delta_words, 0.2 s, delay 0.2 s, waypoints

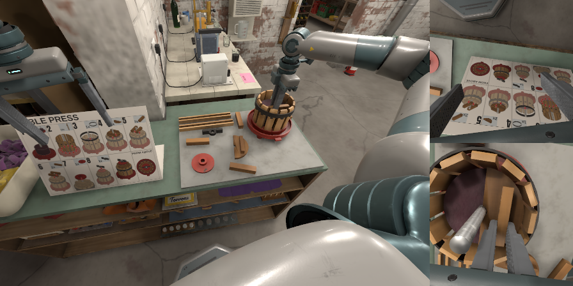R 263 446 582, 0 100 0, 16 0 -99, 15. L -333 276 277, 0 100 0, -90 0 -44, 128. Base. Camera 610, 0 76 65, 100 0 0

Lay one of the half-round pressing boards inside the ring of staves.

R down 2 tipaway 0 open 8 L right 0 B500500500
